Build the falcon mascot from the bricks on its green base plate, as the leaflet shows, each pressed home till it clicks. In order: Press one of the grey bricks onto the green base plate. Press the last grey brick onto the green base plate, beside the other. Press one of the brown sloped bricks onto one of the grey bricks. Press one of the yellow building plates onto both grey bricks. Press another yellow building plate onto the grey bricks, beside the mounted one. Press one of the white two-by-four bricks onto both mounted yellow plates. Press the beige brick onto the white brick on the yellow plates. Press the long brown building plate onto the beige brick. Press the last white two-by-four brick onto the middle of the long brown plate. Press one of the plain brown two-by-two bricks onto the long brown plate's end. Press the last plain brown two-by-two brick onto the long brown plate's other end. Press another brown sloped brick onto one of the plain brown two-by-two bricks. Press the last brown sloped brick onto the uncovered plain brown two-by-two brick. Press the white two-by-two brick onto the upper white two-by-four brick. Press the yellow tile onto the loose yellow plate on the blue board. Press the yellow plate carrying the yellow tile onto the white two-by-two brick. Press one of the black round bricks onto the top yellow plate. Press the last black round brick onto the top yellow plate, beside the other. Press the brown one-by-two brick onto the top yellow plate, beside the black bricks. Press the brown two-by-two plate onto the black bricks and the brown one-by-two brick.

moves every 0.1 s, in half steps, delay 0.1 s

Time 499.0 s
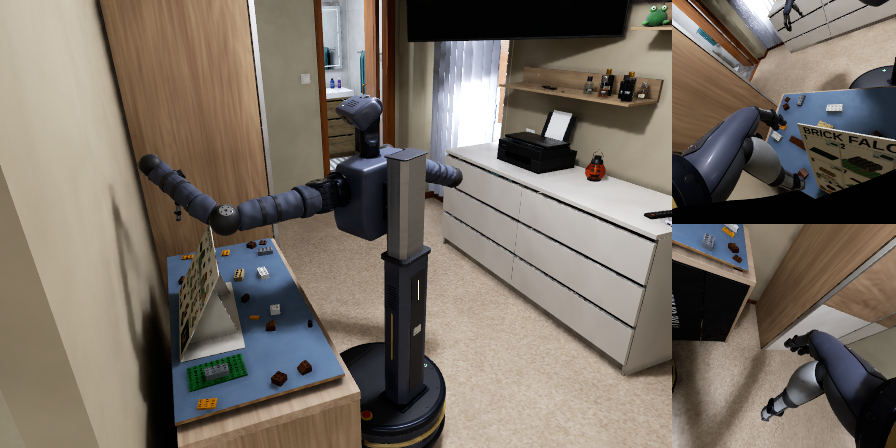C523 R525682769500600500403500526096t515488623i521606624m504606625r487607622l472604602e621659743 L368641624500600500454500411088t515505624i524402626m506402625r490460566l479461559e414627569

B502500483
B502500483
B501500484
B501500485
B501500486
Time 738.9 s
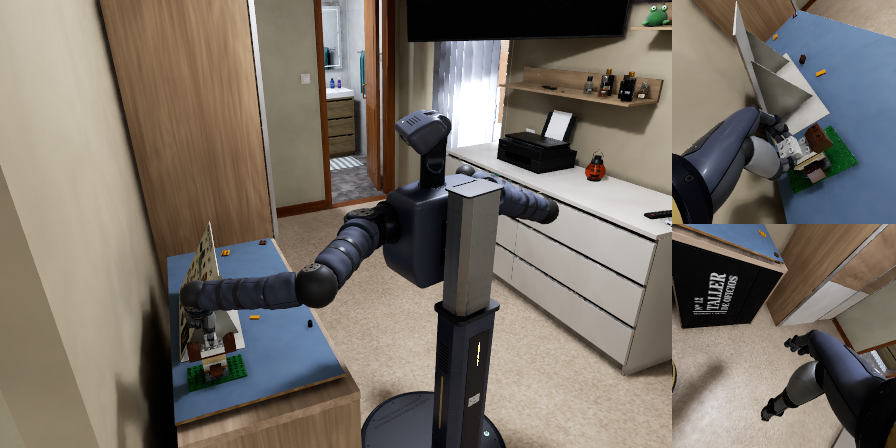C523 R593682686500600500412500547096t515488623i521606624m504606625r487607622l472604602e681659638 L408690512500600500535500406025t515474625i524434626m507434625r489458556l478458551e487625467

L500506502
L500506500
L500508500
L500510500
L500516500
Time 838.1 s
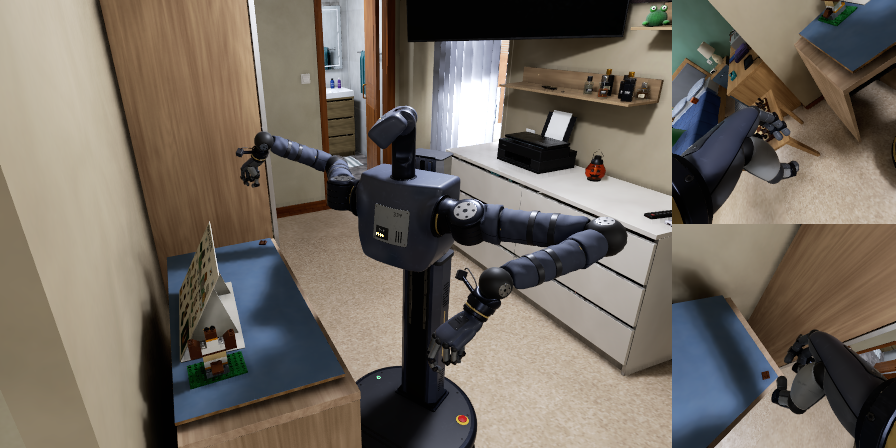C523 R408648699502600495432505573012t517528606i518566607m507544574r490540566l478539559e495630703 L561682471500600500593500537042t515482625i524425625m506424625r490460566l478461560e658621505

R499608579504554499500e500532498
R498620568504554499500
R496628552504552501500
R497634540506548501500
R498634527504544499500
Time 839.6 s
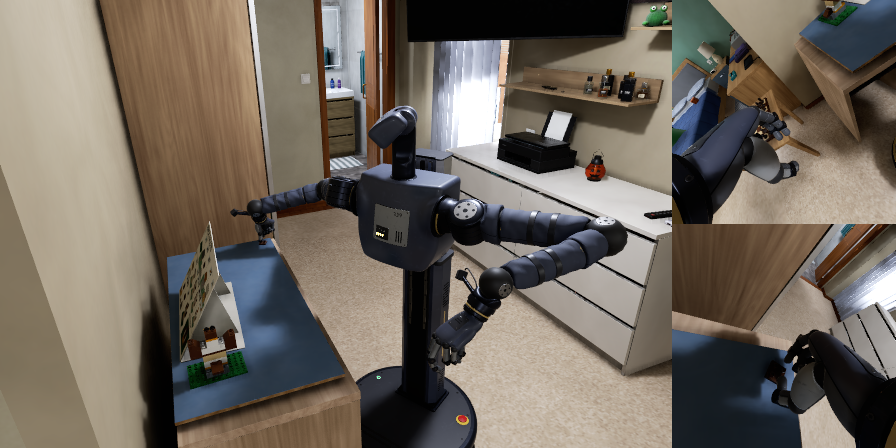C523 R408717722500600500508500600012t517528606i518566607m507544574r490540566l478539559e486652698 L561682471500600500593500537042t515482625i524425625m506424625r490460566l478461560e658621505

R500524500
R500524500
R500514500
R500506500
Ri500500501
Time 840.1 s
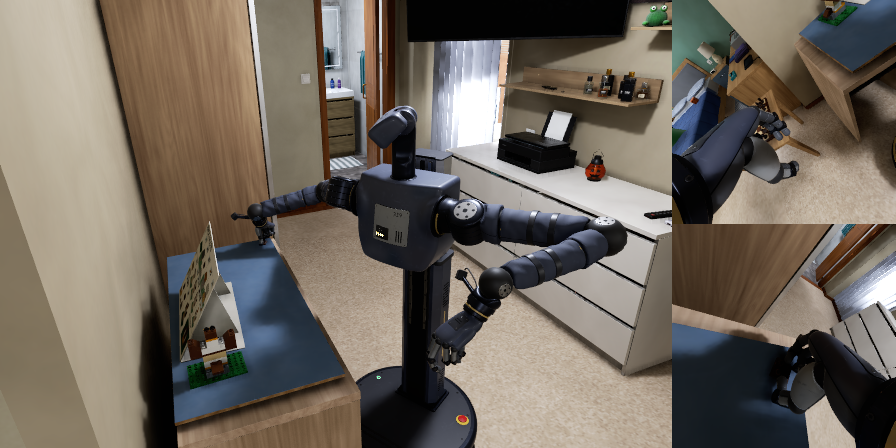C523 R408721722500600500508500600012t517528606i518566607m507544574r490540566l478539559e485653697 L561682471500600500593500537042t515482625i524425625m506424625r490460566l478461560e658621505

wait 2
Rt500505500i500496501
hold
Ri500495500
Rt500499500i500499500
Rt501503498i501495498m500500499r500501499l501501499
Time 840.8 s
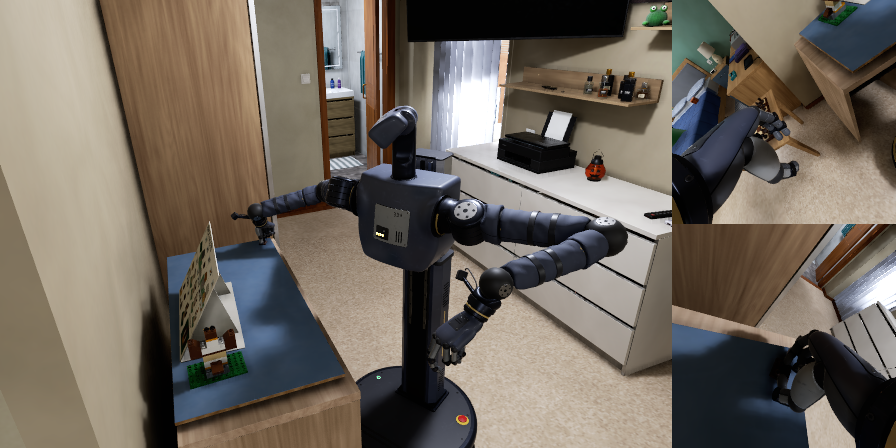C523 R408721722500600500508500600009t517530607i518563608m507544574r490540566l478539559e485653697 L561682471500600500593500537042t515482625i524425625m506424625r490460566l478461560e658621505

Rt501508495i502491495m500500497r500500497l501501497
Rt501512494i502489494
Rt501510495i502491495m500500497r500500497l501500497
R500482500500498500500t501509496i502492496m500500497r500500497
R500446500500494500500t501510495i502490495m500500497r500500497l500500498
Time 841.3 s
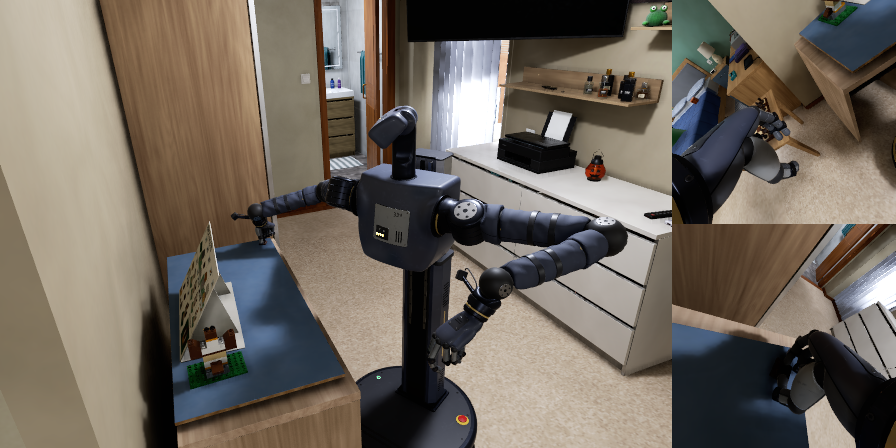C523 R408721722500600500507500600008t518531606i518562607m507544571r490540562l479540556e485653697 L561682471500600500593500537042t515482625i524425625m506424625r490460566l478461560e658621505

R501408498500484500500t501506497i501494497m500500497r500500497l500500498
R502380493500474500500t500504498i500496498m500500497r500500497l500500498e533456517
R501366485500464500500t500505497i500494497m500500497l500501498e537452516
R499362480500458500500t501507497i501493497m500500497r500501498l500501498e536450514
R499364469500452498500t501508496i502492496m500500497e533454510
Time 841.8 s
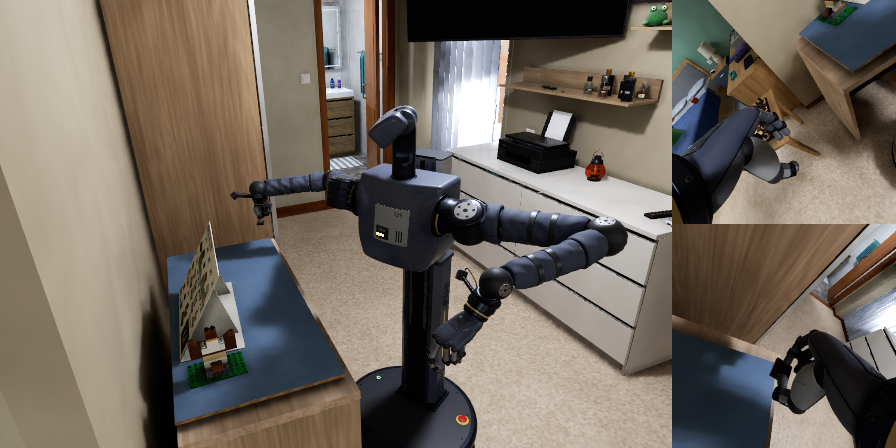C523 R408692720500600500485500599008t517531606i518562607m507544566r490540558l479540553e492643701 L561682471500600500593500537042t515482625i524425625m506424625r490460566l478461560e658621505

R500368459500448498500t501509495i502491495m500501498r500501499l500501499
R499374445500444500500t501510495i502489495r499501499l500501499
R500380434500442500500t501511494
R500390422498442500500t501513494i502487494r500501499
R499400412498440500500r500502499
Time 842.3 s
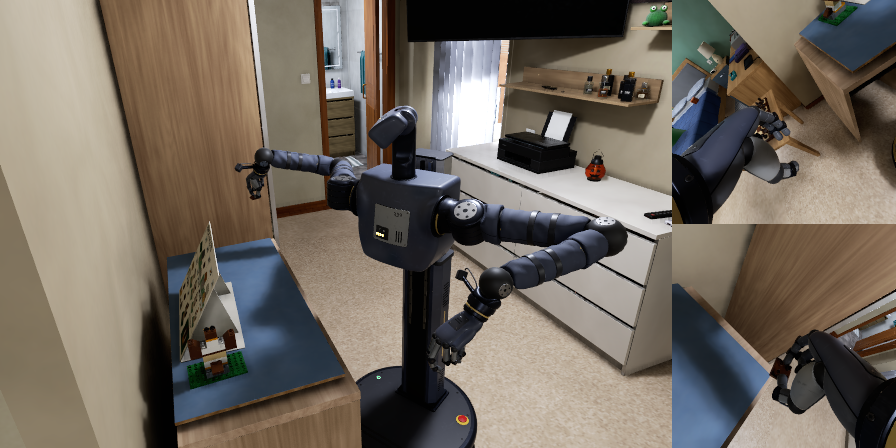C523 R408658706500600501439499579008t518531606i518562608m507545563r490541557l478542551e499632703 L561682471500600500593500537042t515482625i524425625m506424625r490460566l478461560e658621505

R499412402498440500500e484488500
R499422393500440498500e469492499
R497430386500438498500
R497438379498440500500
R498446375498442500500
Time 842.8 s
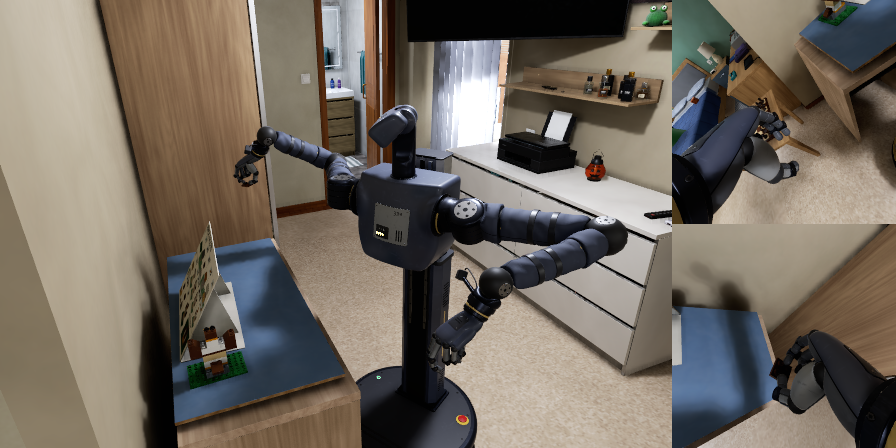C523 R408636678500600501406500535008t517531607i518562608m507545563r490543556l478542551e494627703 L561682471500600500593500537042t515482625i524425625m506424625r490460566l478461560e658620505

R499454370498442499500
R498460367498444499500e417488479
R497466363498448499500e407488471
R496474359498452499500e398488461
R496478357498458499500e394488452
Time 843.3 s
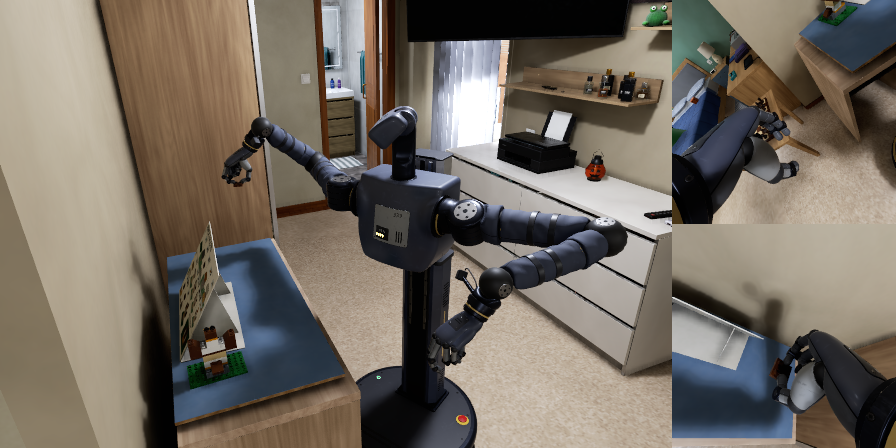C523 R408624642500600501401500484008t517531607i518562608m507545563r490543556l478542551e475623698 L561682471500600500593500537042t515482625i524425625m506424625r490460566l478461560e658621505

R497484354498466500500e388490437
R499490352498476500500e379498416
R499496352500486500500t501512494e370512390
R498500350t501511495i502489495m500500499
R498506350t501510495i502490495
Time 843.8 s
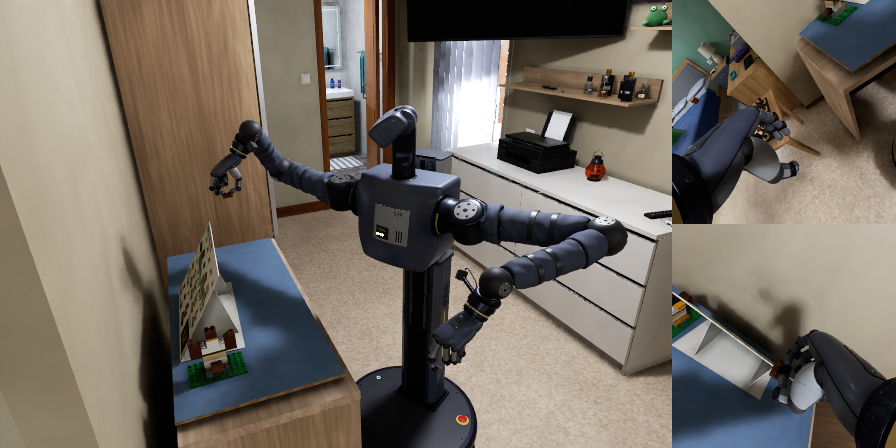C523 R407621603500600501408500461008t517531607i518562608m507545563r490543556l478542551e443622678 L561682471500600500593500537042t515482625i524425625m506424625r490460566l478461560e658621505

R500512350t501511495i502489495e416518350 Le500502500
R501520352498500500500t501512494i502488494e446494373 Le500504500
R501524354t501514493i503487493e469472396
R502534355e477474405
R498542358e483486397
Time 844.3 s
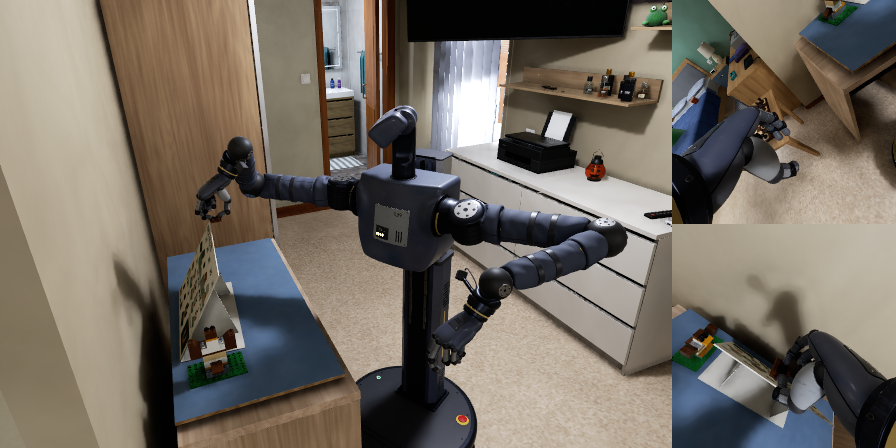C523 R407626563500600500408500462008t517531607i519562608m507545562r490543556l478542551e422624641 L561682471500600500593500537042t515482625i524425625m506424625r490460566l478461560e658621505

R497558363
R499572369
R500586381
R499602395
R498618414
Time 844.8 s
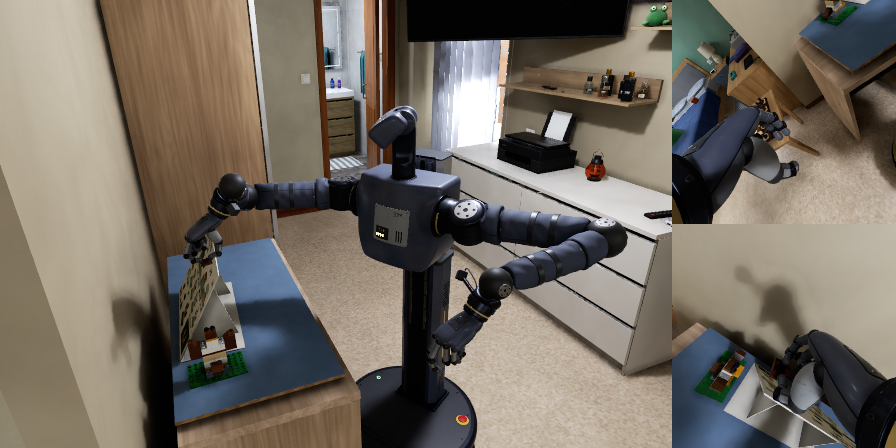C523 R407644528500600500408500462008t517531607i520562609m507545562r490543556l478542551e419626613 L561682471500600500593500537042t515482625i524425625m506424625r490460566l478461560e658622505

R497630439e507550469
R497626464
R498610482
R499588494
R500568498
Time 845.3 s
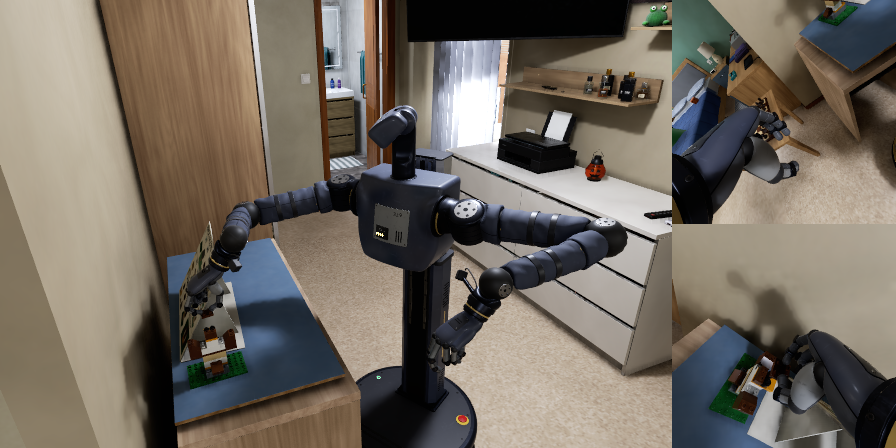C523 R407675515500600500408500462008t517531607i520562609m507545562r490543556l478542551e421639604 L561682471500600500593500537042t515482625i524425625m506424625r490460566l478461560e658621505

R500544500t503510495i500490494
R500520502t502506497i499493496
hold
hold
hold
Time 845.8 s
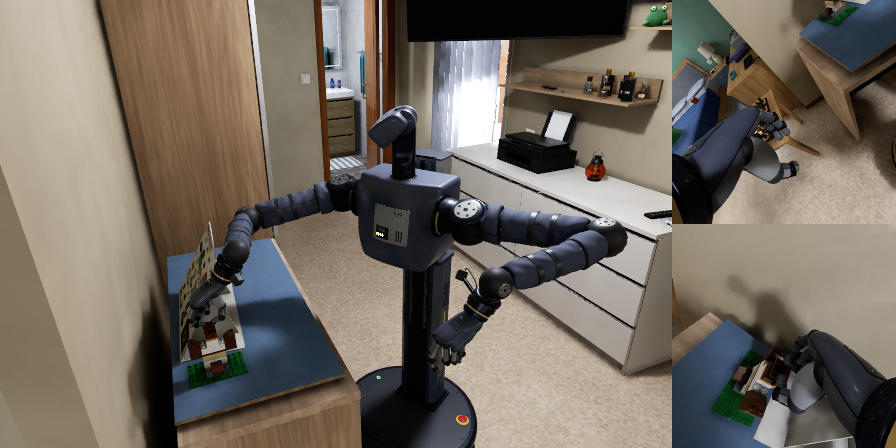C523 R407683515500600500408500462008t518531607i518562608m507545562r490543556l478542551e422643605 L561682471500600500593500537042t515482625i524425625m506424625r490460566l478461560e658621505

R498504500500498500500
R498506500500496500500
R498508500
R500506500
R500506500
R500508500
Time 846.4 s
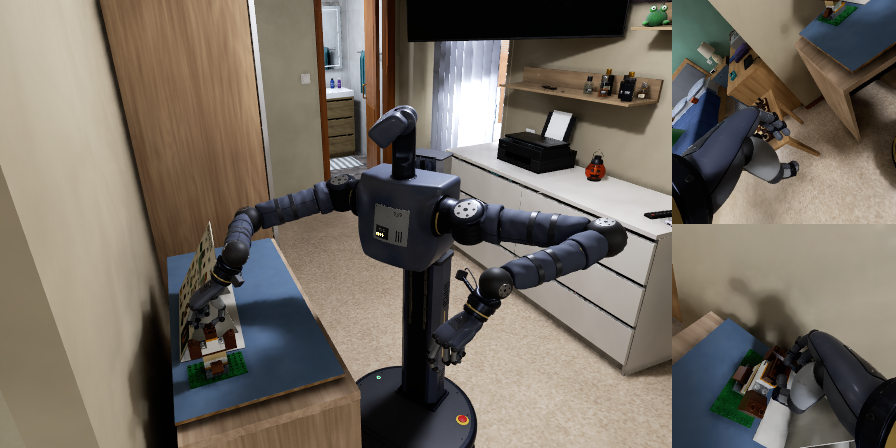C523 R407684515500600500408500460008t518531607i518562608m507545562r490543556l478542551e422644606 L561682471500600500593500537042t515482625i524425625m506424625r490460566l478461560e658621505

R500514500
R500522502t501507497
R500530502t501508496i501491496
R498536500t501509496i502490496
R498536500t501511496i502489496
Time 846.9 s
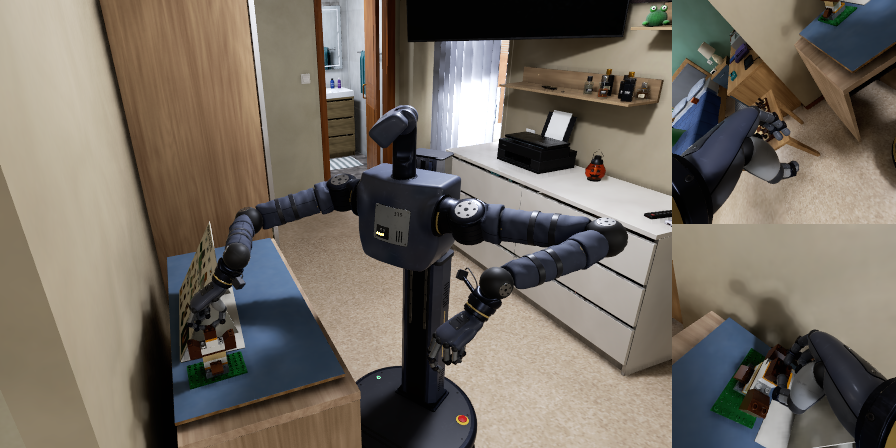C523 R407686515499600499408499460008t518531606i518562607m507545562r490543556l478542551e422645606 L561682471500600500593500537042t515482625i524425625m506424625r490460566l478461560e658621505

Rt501512495i502488495
R498526500t501513495i502486495
R498516500
R498510500
R498504500
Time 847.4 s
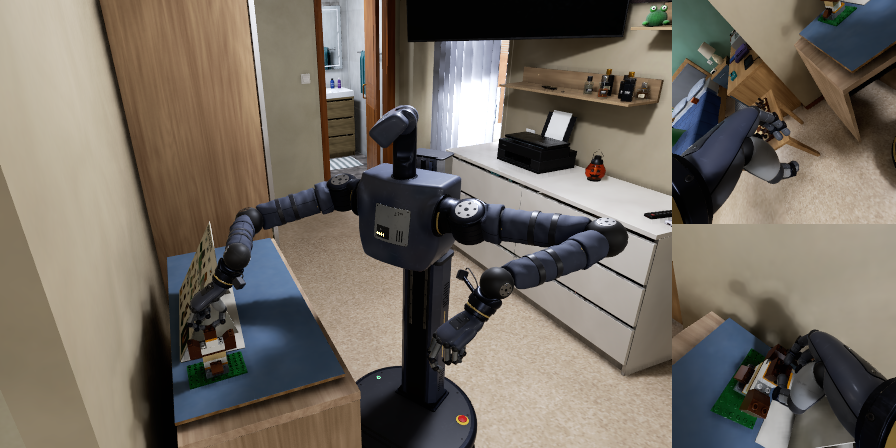C523 R407686515499600499408499460008t518531606i518562607m507545562r490543556l478542551e422645606 L562682471500600500593500537042t515482625i524425625m506424625r490460566l478461560e658621505

hold
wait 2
R500504500t500507497i501493497
R500502500t500500499i500499500
R500498500t500498500i500501500
R500490500t500497500i500503500
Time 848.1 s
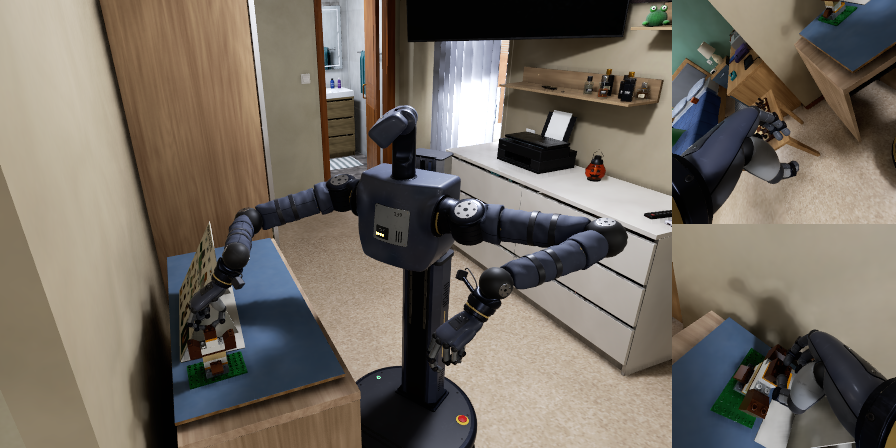C523 R407686515500600499408500460008t518530607i518562608m507545562r490543556l478542551e422645606 L561682471500600500593500537042t515482625i524425625m506424625r490460566l478461560e658621505

R500470500t500496500i500505500
R494448499t499493500i499509500m500499503r500499502l500499501
R474424496t498488502i498515501m500499506r500500504l501497503
R450412498t496486507i497517508r500499504l501498505
R421422515t497489507i498512508m500500506r500497504l500499503
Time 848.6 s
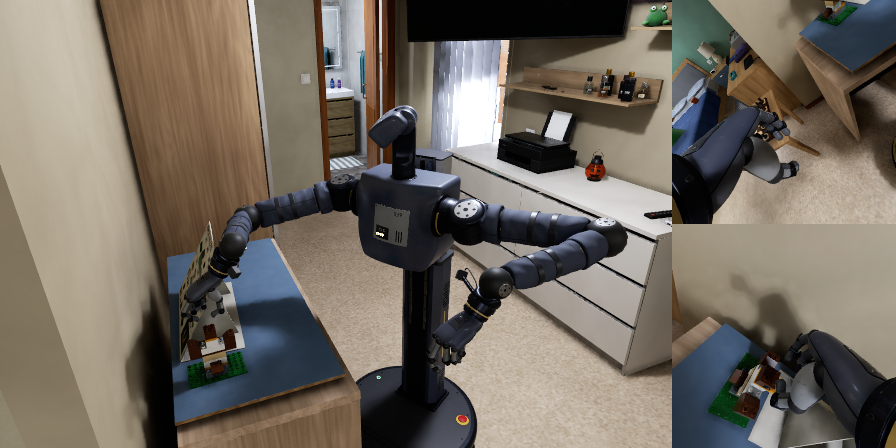C523 R404675515500600500408500460022t517521608i517572608m507544565r490542558l478540552e422641605 L561682471500600500593500537042t515482625i524425625m506424625r490460566l478461560e658621505

R404444538m500500506r500498504l500500502
R409468565t499497502r500499505l500500502e490480552
R429488581t500499501m499500503e491488572
R458506580t501499501l501500502
R480518571m500500501r500500501
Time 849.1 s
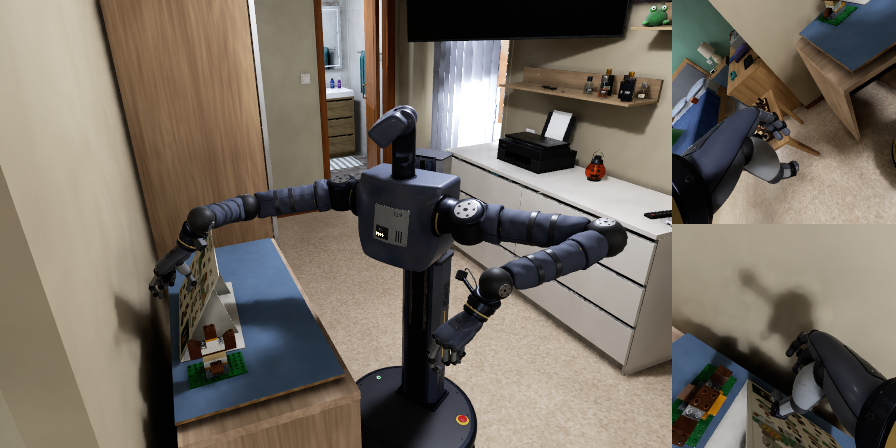C523 R383662527500600500408500460040t513510615i515584616m506544573r490540565l478539557e419634614 L561682471500600500593500537042t515482625i524425625m506424625r490460566l478461560e658621505

R496524550l500500502
R503526530l500500502
R503516514
R501506504
hold
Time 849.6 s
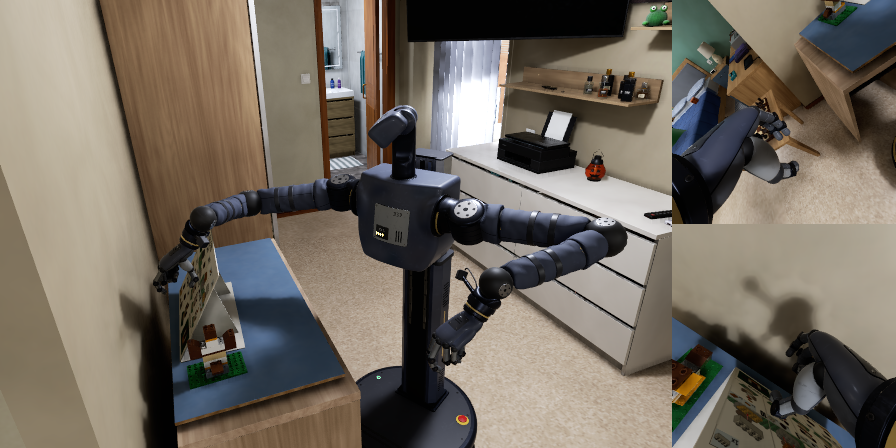C523 R381667539500600500408500460040t515509616i515584616m506544574r490540566l478539560e420636626 L561682471500600500593500537042t515482625i524425625m506424625r490460566l478461560e658621505

hold
hold
hold
hold
hold
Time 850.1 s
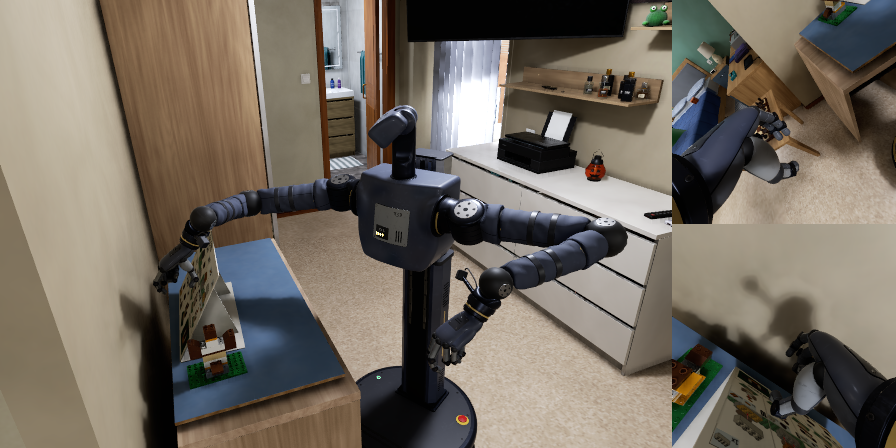C523 R381667539500600500408500460040t515509616i515584616m506544574r490540566l479539560e420636626 L561682471500600500593500537042t515482625i524425625m506424625r490460566l478461560e658621505

hold
hold
hold
hold
hold
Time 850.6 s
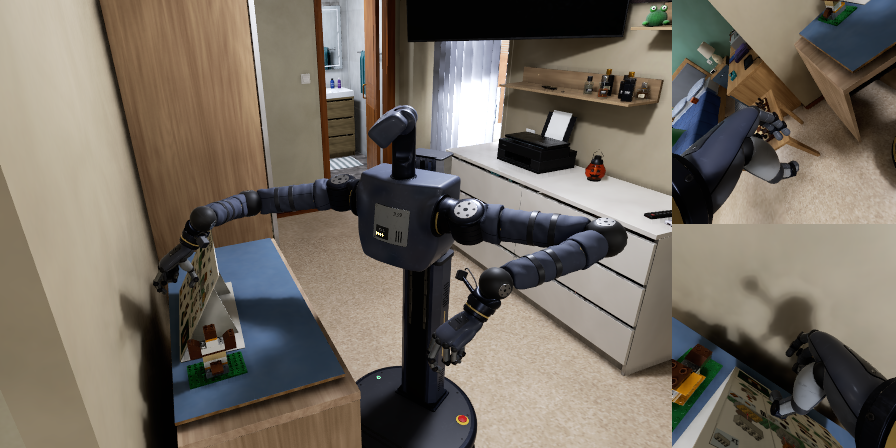C523 R381667539500600500408500460040t515509616i515584616m506544574r490540566l479539560e420636626 L561682471500600500593500537042t515482625i524425625m506424625r490460566l478461560e658621505

done
